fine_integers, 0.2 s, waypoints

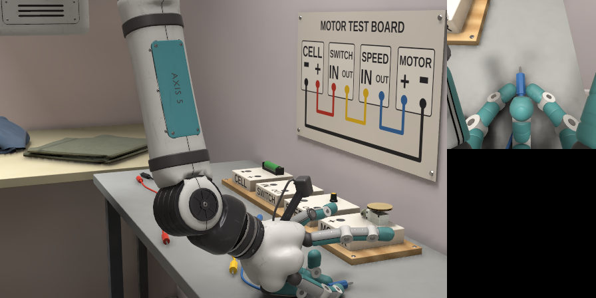R 418 -487 14, 84 3 -54, -42 -60 -68, 84, tips 0 -115 131, 111 -36 129, 9 10 146, 13 -17 93, -13 -6 146. Base. Camera -40 -1259 383, 35 92 -20, 93 -36 -1
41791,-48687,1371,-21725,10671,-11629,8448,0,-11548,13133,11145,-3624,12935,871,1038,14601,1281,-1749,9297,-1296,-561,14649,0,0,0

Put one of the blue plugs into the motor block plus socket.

41843,-48593,939,-21763,10730,-11566,6294,0,-10685,13760,11166,-3635,12916,-2,346,13871,1278,-1744,9290,-362,102,13989,8,-10,0
